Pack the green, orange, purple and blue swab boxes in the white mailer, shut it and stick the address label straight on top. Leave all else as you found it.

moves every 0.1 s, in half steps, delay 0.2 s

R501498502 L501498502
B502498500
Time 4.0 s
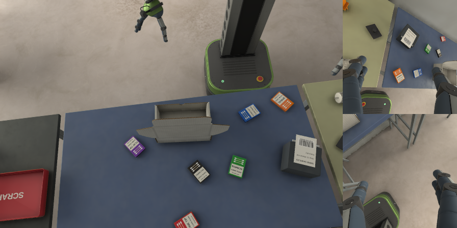C568 R460719437480591463411500546126t500425646i512574647m488574647e540659484 L638687357475578443410460484126t500575645i512426647m488426647e655659476

L501498502 B506493500
B511486500
B517478501
B522471501
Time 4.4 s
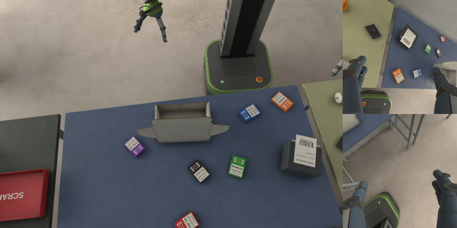C568 R458718436480591463411499547126t500425646i512574647m488574647e537659481 L636686355475578443410460485126t500575645i512426647m488426647e652659473

B527466501
B531461501
B535456501
B538452501
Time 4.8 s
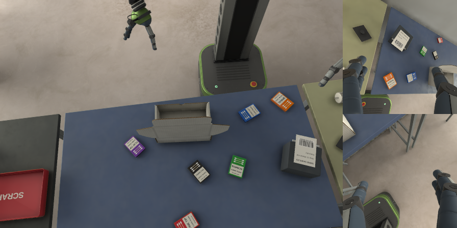C568 R443718423480591463411500546126t500425646i512574647m488574647e522659469 L621687343475578443410460484126t500575645i512426647m488426647e637659462

B540450501
B542448501
B542447501
B542446501
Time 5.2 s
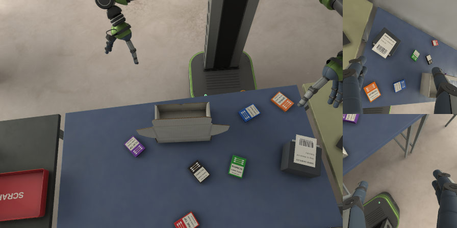C568 R419719402480591463411500546126t500425646i512574647m488574647e501659451 L598687322476578443410460484126t500575645i512426647m488426647e616659444

B542447501
B540450501
B538453501
B535456501
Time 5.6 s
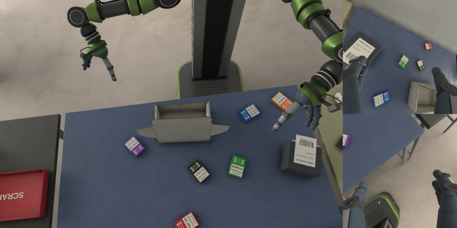C568 R399719384481591463411500546126t500425646i512574647m488574647e478659432 L578687305476579443410460484126t500575645i512426647m488426647e593659425

B531460501
B527466501
B522472501
B517478500
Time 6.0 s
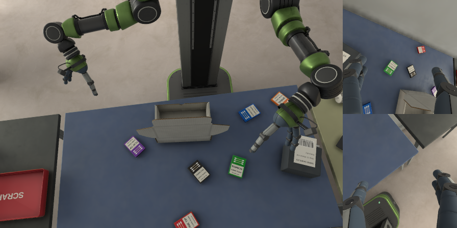C568 R382719369481591463411500545126t500425646i512574647m488574647e461659417 L561687290476579443410460483126t500575645i512426647m488426647e576659411

B512485500
B506493500
hold
hold
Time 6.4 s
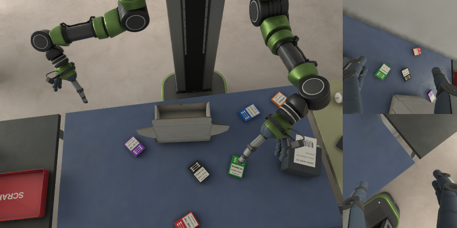C568 R375719363481591463411500545126t500425646i512574647m488574647e455659411 L554687285476579443410461483126t500575645i512426647m488426647e569659405

hold
hold
hold
L494518502498508494500t500496500i500504500m500504500
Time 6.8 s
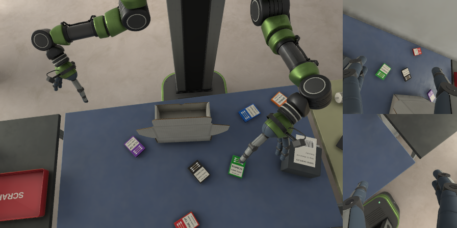C568 R376718364481591463411500545126t500425646i512574647m488574647e454659411 L555687286476578443410460483126t500575645i512426647m488426647e570659405

L495538508495516487500t500488500i500512500m500512500
L495562515495526481500t500488500i500512500m500512500
L494578517493532475500t500489500i500511500m500511500
L491588516492536473500t500489500i500511500m500511500
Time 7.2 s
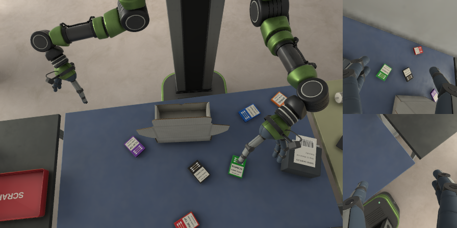C568 R375719364481591463411500545126t500425646i512574647m488574647e454659411 L554693286477579443406467492109t500564646i512438647m488438647e569659405

L489594517492536471500t500489500i500511500m500511500
L489598517492538471500t500489500i500511500m500511500
L487600517493538469500t500500499i500500499m500500499
L487600517493538469500t500491500i500507500m500507500
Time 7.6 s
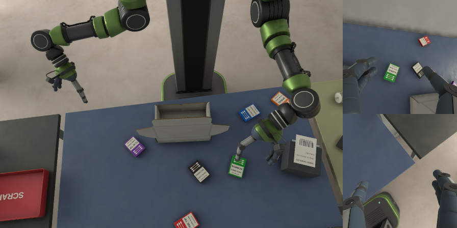C568 R376719364481591463411500545126t500425646i512574647m488574647e454659411 L552706288478580444403480510086t500552646i512449647m488449647e569658403

L487602517493538469500t500497500i500503500m500503500
L488602519492538471500t500495500i500505500m500505500
L488602519492536473500t500489499i500509500m500509500
L489590517493532475500t500499500i500502500m500502500
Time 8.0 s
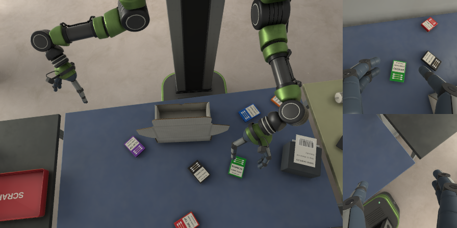C568 R376719364481591463411500545126t500425646i512574647m488574647e454659411 L550725291480581445406500534076t500547646i512454647m488454647e569658399

L492572514495524481500
L495546510497516486500i500497500m500497500
hold
hold
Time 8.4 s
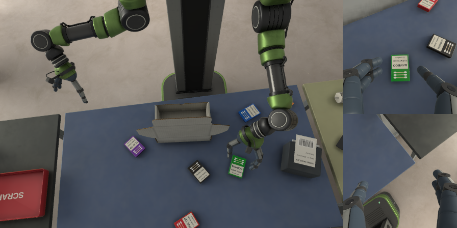C568 R376719364481591463411500545126t500425646i512574647m488574647e454659411 L549736292481582445411510545073t500545646i512456647m488456647e569657395

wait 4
L503498503
hold
hold
hold
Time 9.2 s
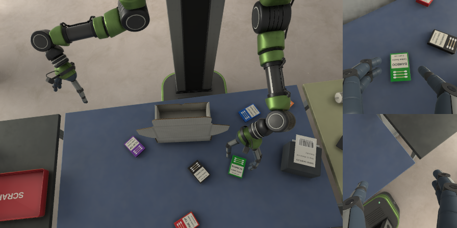C568 R376719364481591463411500545126t500425646i512574647m488574647e454659411 L548737293482582446412511546074t500546646i512455647m488455647e569657395

L499516496
L496534489
L493550481
L492558479t500496500i500504500m500504500
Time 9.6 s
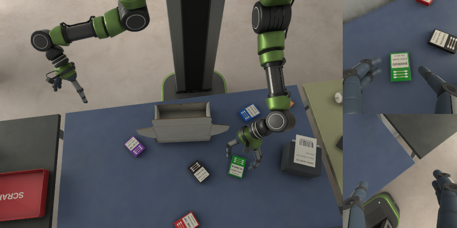C568 R376719364481591463411500545126t500425646i512574647m488574647e454659411 L548740292482582446412511546074t500546646i512455647m488455647e569657393

L495556485500498500500t500488500i500512500m500512500
L497546492i500512500m500512500
L499530498t500493500i500507500m500507500
Lt500496499i500503499m500503499
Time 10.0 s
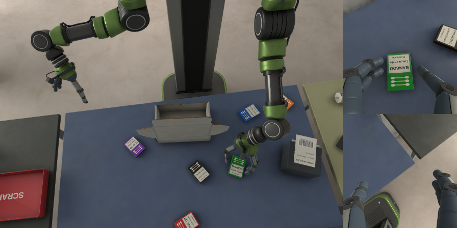C568 R376719364481591463411500545126t500425646i512574647m488574647e454659411 L547748289482582445412511546056t500537646i512464647m488464647e569654384

Lt500493498i500505499m500505499
Lt500492498i500505499m500506499
Li500505499m500508499
Li500504500
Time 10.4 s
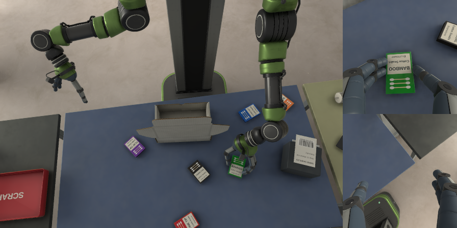C568 R375719364481591463411500545126t500425646i512574647m488574647e454659411 L547750289482582445412511545049t500533645i512469646m488465646e569653383

Lt500494500m500509499
hold
R504498501500498500500t500504500i500496500m500496500 L503496503t500493500i500501500m500509499
R521504488498490501500t500512500i500488500m500488500 L505474507
R540510470496480501500 L511446517
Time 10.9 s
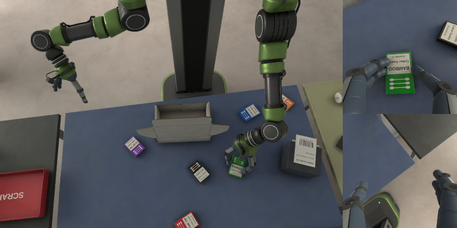C568 R376719364481591463411500545126t500426646i512573647m488573647e454659411 L547749289482582445412511546046t500532645i512473646m488466646e569653383

R562518454494468502500t500511499i500490499m500490499 L524426549499498503500
R576522445492460503500t500511499i500490499m500490499 L539422584499496503500i500501500m500511499
R584524439490454502500t500511500i500489500m500489500 L543426612499494503500
R586524439490452502500t500512500i500488500m500488500 L538430629499492503500
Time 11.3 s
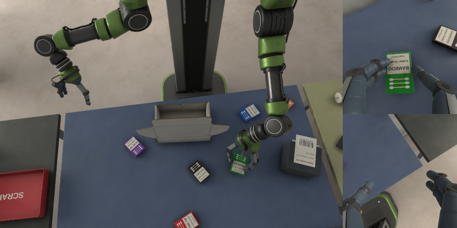C568 R384721357486590458405500532099t500441645i512558647m488558647e457659411 L550740294482582445411511545045t500532645i512473646m488465647e569657396

R584524438490452502500t500505501i500496501m500496501 L521436635498490501500
R580524439490452502500t500516499i500488500m500488500 L499442639498488501500
R576524440490452502500t500502500i500498500m500498500 L468448633500488500500
R574524441490450502500t500514498i500488499m500488499 L437456625501488502500
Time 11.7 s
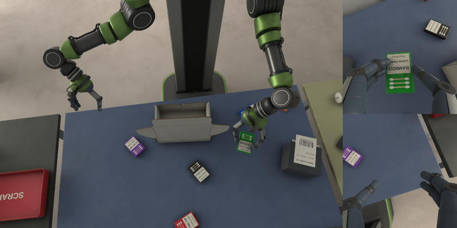C568 R397725347497587451400499506077t500453646i512548647m488548647e458659412 L554730315484581444409510540045t500532645i512474646m488466647e567659421

R573522444490450502500t500496500i500501500m500501500 L407466606503486501500
R574522445490450502500 L385476587503486501500
R572520446490452502500 L369484562503484501500
R569520445490452502500 L362492542503484501500
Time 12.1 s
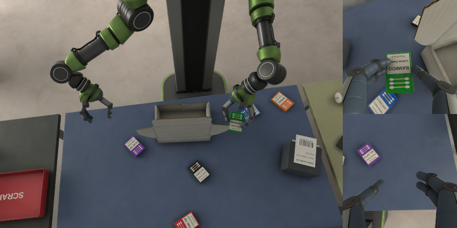C568 R409729338510585448402498479069t500457645i512543647m488543647e455659410 L541724332489582444406510533045t500532645i512474646m488466647e569656441

R567520446490452502500 L354496526503482501500
R567520446490452502500 L350500514504482501500
R566520448491452503500 L346500503504480501500
R564520449491452503500 L347500496504480501500
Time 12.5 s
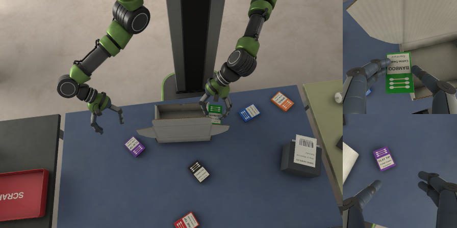C568 R421732329523582448411495454073t500454645i512545647m488545647e452659406 L519724337495583445403510524045t500532645i512474646m488466647e580656438

R561518452490452502500 L366500494504482501500
R558516454490452502500 L392500495503484501500
R552514462492458501500 L431500497503490501500
R542510470494466502500
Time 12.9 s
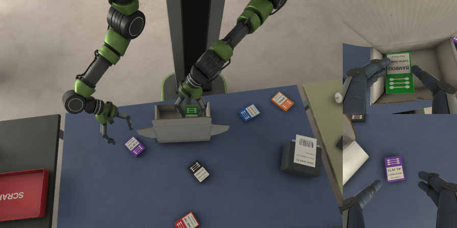C568 R432736320537580452429490431073t500454645i512545647m488545647e448658399 L496724336502584447401511513045t500532645i512474646m488466647e575659423

R527504482
R516502492498490501500
hold
L501498502
